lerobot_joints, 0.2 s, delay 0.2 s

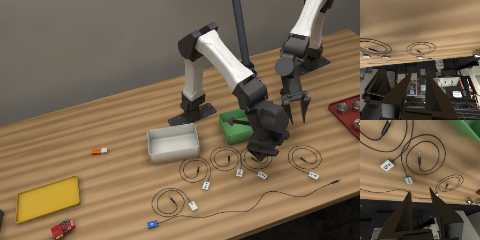R joints 11 9 106 44 81 -13, 407 -216 897, 33 22 -92, -44 90 6, 44. L joints 57 15 103 20 119 13, 367 -42 920, 73 -23 -65, 46 86 21, 34. Camera 910 -663 1738, -66 24 -71, 44 89 -11
{"right_j1.pos": 10.7, "right_j2.pos": 8.5, "right_j3.pos": 105.9, "right_j4.pos": 44.0, "right_j5.pos": 80.8, "right_j6.pos": -12.7, "right_grip.pos": 59, "left_j1.pos": 57.5, "left_j2.pos": 15.0, "left_j3.pos": 103.2, "left_j4.pos": 19.6, "left_j5.pos": 119.1, "left_j6.pos": 12.6, "left_grip.pos": 46}

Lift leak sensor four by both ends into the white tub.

{"right_j1.pos": 11.6, "right_j2.pos": 17.4, "right_j3.pos": 99.3, "right_j4.pos": 36.1, "right_j5.pos": 74.9, "right_j6.pos": -17.2, "right_grip.pos": 59, "left_j1.pos": 55.0, "left_j2.pos": 28.4, "left_j3.pos": 87.6, "left_j4.pos": 29.1, "left_j5.pos": 122.3, "left_j6.pos": 28.1, "left_grip.pos": 46}
